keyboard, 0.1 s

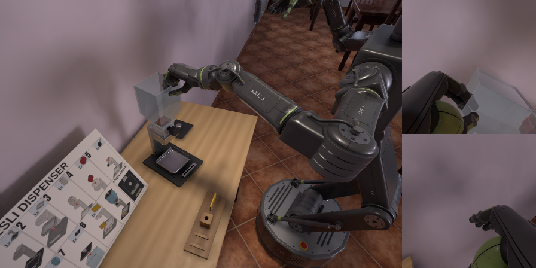R 363 327 1191, -75 63 -21, -32 -6 95, 96, tips 15 -12 123, 21 106 124, 4 106 125, -13 107 122, -28 104 102. L -101 387 604, -64 77 7, 55 52 -66, 0, tips 16 -41 123, 23 -57 125, 6 -56 125, -10 -43 56, -22 -42 51. Base. Camera 762, -1 69 73, 100 1 0

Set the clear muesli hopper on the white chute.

L> f1 w1 x1 thumb -1 5 2 index 0 -3 1 middle 0 -5 2
